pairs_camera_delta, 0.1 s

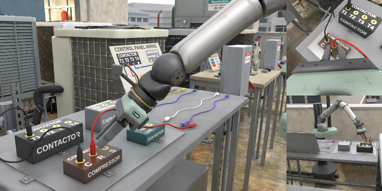R -97 103 615, -69 72 9, -14 -25 96, 23. Base. Camera 328, 1 -97 -25

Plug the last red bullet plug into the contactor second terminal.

position x=+35 y=-20 z=+3 rotation rx=+2.0 ry=+0.9 rz=-1.3 | base forward=+0 left=+0 turn_left=+0.0
